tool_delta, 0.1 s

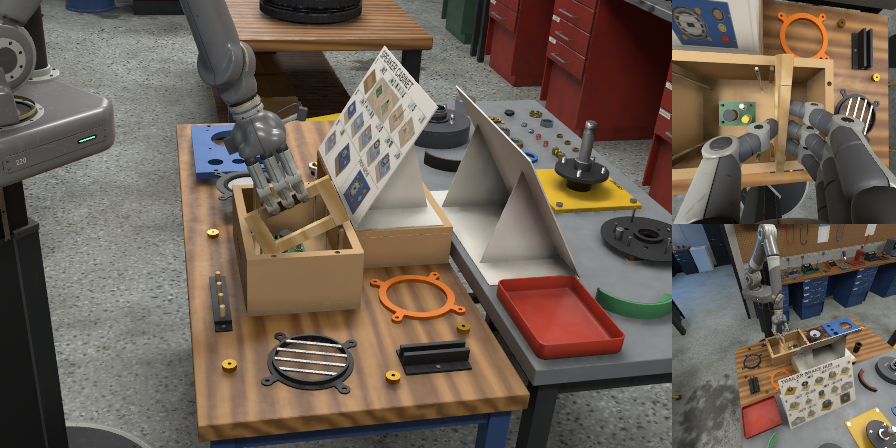R -63 699 1422, 41 91 -6, 14 -12 -98, 6, tips 0 -18 175, 30 12 178, 0 11 178, -30 11 178. Base. Camera 1694, 2 47 88, 100 -5 0

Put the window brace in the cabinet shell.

R503500496500494499494t500523490i500489496m500489496r500487495 B500500500
